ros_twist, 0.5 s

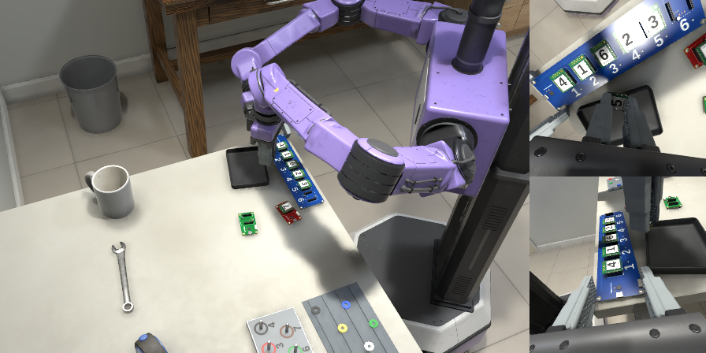R 461 106 18, -53 75 -40, 82 58 0, 59. L 452 209 50, 0 1 -100, 12 99 1, 19. Camera 241 1136 1033, 15 -65 -74, -97 -24 1

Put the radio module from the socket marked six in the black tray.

right_twist: {linear: {x: 0.000, y: 0.000, z: 0.000}, angular: {x: 0.00, y: 0.00, z: 0.00}}
right_gripper: {position: 0.049}
left_twist: {linear: {x: 0.049, y: -0.026, z: -0.021}, angular: {x: 0.00, y: 0.01, z: 0.69}}
left_gripper: {position: 0.000}
